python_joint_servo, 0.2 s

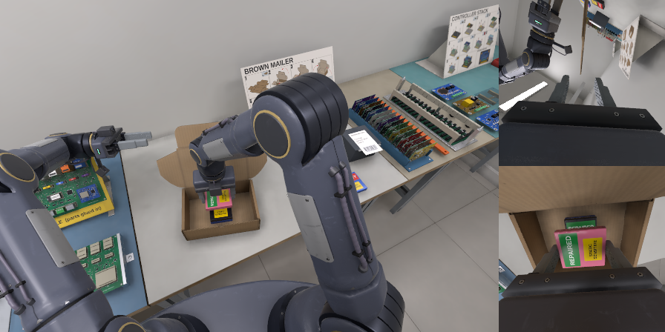R joints -42 51 -17 96 -6 45 36, 437 17 903, 0 0 -100, -1 -100 0, 79. L joints 21 57 -5 60 64 102 78, 578 199 1049, -2 -100 0, 92 -1 -38, 44. Torso joints 537. Base. Head -10 52. Camera 48 -11 1544, 61 -11 -79, -17 -98 0
right.servo_j([-0.734, 0.886, -0.292, 1.678, -0.110, 0.781, 0.623])
right.gripper.move(0.079)
left.servo_j([0.360, 1.002, -0.081, 1.040, 1.114, 1.783, 1.356])
left.gripper.move(0.044)
torso.move(0.537)
base.move(0.000, 0.000, 0.000)
head.move(-0.175, 0.906)

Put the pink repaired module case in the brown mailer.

right.servo_j([-0.707, 0.956, -0.286, 1.688, -0.108, 0.693, 0.620])
right.gripper.move(0.073)
head.move(-0.177, 0.907)
